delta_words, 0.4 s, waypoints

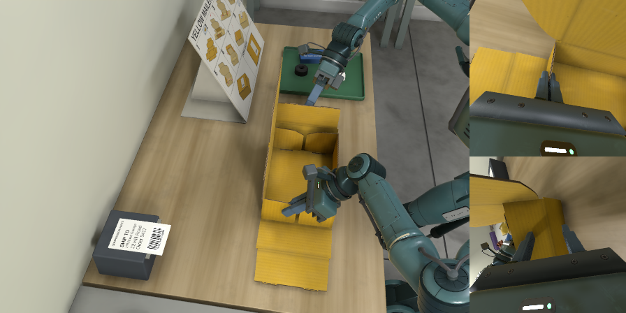R 185 797 944, -48 67 -57, 12 70 71, 55. L 120 860 666, -68 72 11, 16 1 99, 2. Base. Camera 909, 0 72 70, 100 0 0

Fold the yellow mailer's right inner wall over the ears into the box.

R left 9 down 19 near 49 tipaway 8 tipright 1 open 10 L left 1 down 9 away 1 tipleft 3 close 2 B500500500
